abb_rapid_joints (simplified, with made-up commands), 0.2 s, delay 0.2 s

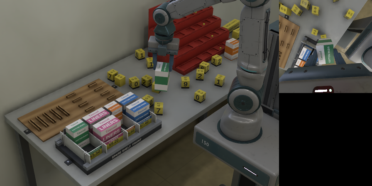R joints 64 -2 -12 126 -1 55 69, 134 -330 228, -1 -1 -100, -58 81 0, 49. Torso joints 545. Base. Camera 1174 622 1115, -56 -59 -58, -72 69 0
MoveAbsJ [64.0,-1.8,-12.5,126.2,-1.4,55.1,68.8], v10, fine, tool0;
g_MoveTo 49.2;
Set_torso [545.0];
Set_base [0.0,0.0,0.0];

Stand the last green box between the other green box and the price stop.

MoveAbsJ [55.5,3.8,-5.8,119.1,-0.2,56.9,93.8], v300, fine, tool0;
g_MoveTo 46.7;
Set_base [0.2,0.0,0.0];
